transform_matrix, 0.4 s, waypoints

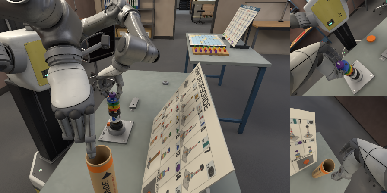R 712 -384 312, 0 0 -100, 70 -71 0, 48, tips 11 7 134, 16 95 135, 7 47 80, -11 43 71. L 542 -78 206, 1 1 -100, 100 8 1, 35, tips 14 -25 134, 26 -76 135, 6 -76 135, -11 -44 71. Base. Camera 933 -574 566, -37 77 -52, 90 43 -1
right matrix: 0.714 0.700 0.003 0.712 0.700 -0.714 0.005 -0.384 0.006 -0.001 -1.000 0.312; gripper: 0.048; thumb: 0.011 0.007 0.134; index: 0.016 0.095 0.135; middle: 0.007 0.047 0.080; ring: -0.011 0.043 0.071
left matrix: -0.077 0.997 0.009 0.542 0.997 0.077 0.010 -0.078 0.009 0.009 -1.000 0.206; gripper: 0.035; thumb: 0.014 -0.025 0.134; index: 0.026 -0.076 0.135; middle: 0.006 -0.076 0.135; ring: -0.011 -0.044 0.071
base: 0.000 0.000 0.000

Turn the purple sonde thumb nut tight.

right matrix: 0.710 0.704 0.011 0.711 0.704 -0.710 0.005 -0.384 0.012 0.004 -1.000 0.313; middle: 0.007 0.047 0.079
left matrix: -0.779 0.627 0.007 0.542 0.627 0.779 0.003 -0.077 -0.003 0.007 -1.000 0.207; index: 0.025 -0.076 0.135
base: 0.000 0.000 -0.001
